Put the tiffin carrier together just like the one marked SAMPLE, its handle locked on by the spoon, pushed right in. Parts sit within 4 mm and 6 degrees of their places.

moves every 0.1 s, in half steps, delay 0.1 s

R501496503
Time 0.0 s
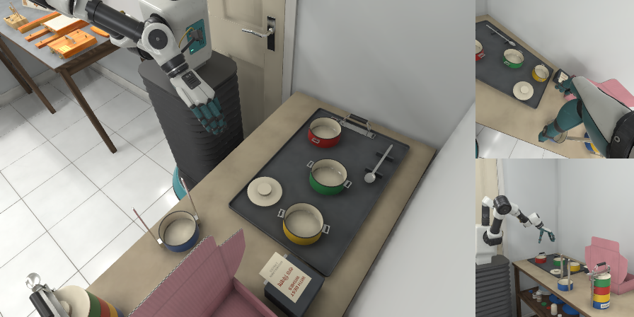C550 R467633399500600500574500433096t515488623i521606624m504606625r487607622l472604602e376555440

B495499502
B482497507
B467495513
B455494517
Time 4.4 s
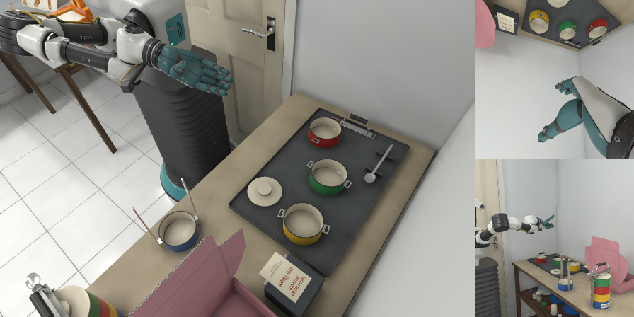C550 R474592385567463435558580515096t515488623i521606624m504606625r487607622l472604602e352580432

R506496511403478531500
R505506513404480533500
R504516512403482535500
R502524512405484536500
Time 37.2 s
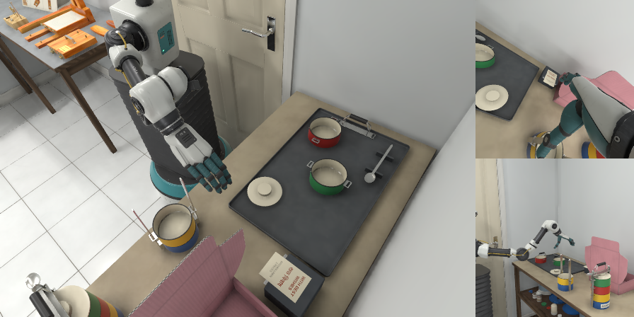C550 R472644364506600501573496431096t515468610i521626610m504627611r487627608l470623587e419648431

B500499575
B501499577
B501499576
B500499573
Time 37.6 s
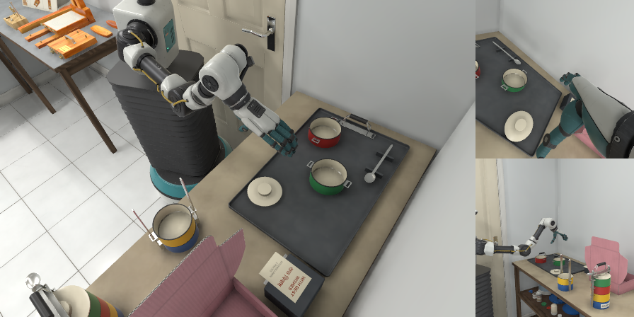C550 R512644387506600502586496450096t515468610i521626610m504627611r487627608l470623587e444648440

B500500570
B501500562
B501499554
B500499545
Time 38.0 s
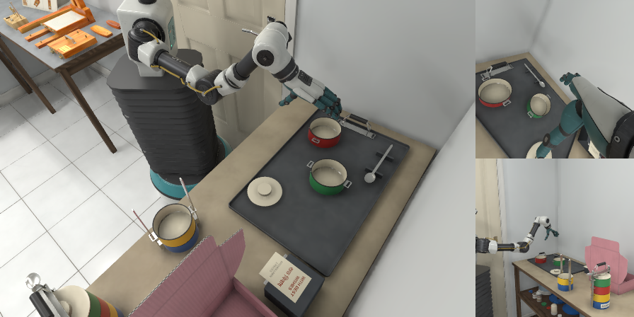C550 R541644414505600503595496468096t515468610i521626610m504627611r487627608l470623587e465648453

B500500535
B500500523
B500500510
hold
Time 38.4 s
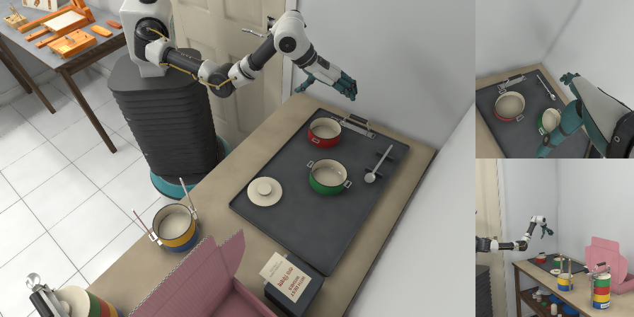C550 R553644428505600504597496477096t515468610i521626610m504627611r487627608l470623587e475648461

hold
hold
hold
hold
R504512512500506500500
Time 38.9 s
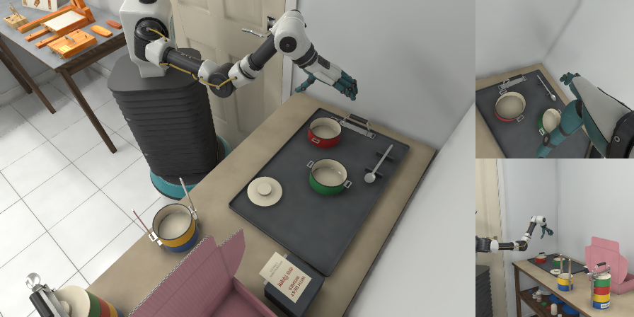C550 R553644428505600504597496477096t515468610i521626610m504627611r487627608l470623587e475648461

R510532524499512502500
R517556537498518504500
R523568544497522503500
R525576549497524503500
